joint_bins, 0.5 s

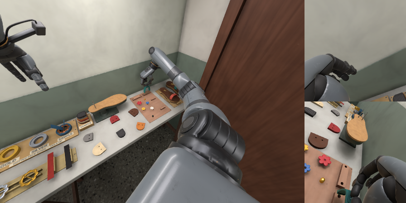R joints 29 63 3 64 92 -95 -71, 548 -533 82, 1 2 -100, 48 88 2, 0, tips 17 37 108, 24 51 109, 6 44 66, -13 41 59. L joints 109 39 -71 73 -101 85 -123, 603 -52 339, 0 0 -100, -100 0 0, 96, tips 17 13 122, 29 -106 123, 6 -107 125, -18 -107 121. Torso joints 524. Camera 103 -63 539, 46 -55 -70, -77 -64 0

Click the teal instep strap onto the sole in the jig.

66 156 173 155 159 117 121 0 128 128 128 128 128 128 128 128 128 128 128 128 128 128 128 128 128 128 128 255 128 128 128 128 128 128 128 128 128 128 128 128 128
